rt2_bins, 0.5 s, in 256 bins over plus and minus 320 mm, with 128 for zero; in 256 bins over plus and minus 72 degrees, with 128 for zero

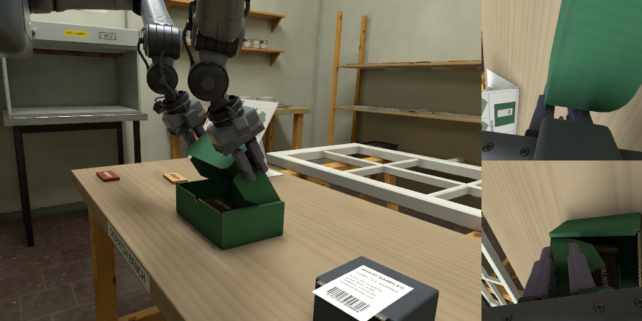R 473 -213 162, 51 4 -86, -86 1 -51, 20. L 455 36 162, 50 5 -86, -85 -13 -50, 20. Camera 124 -830 339, 44 87 -22, 89 -45 2

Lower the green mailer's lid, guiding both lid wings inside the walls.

0 115 127 112 129 117 128 200 115 127 112 128 117 128 201
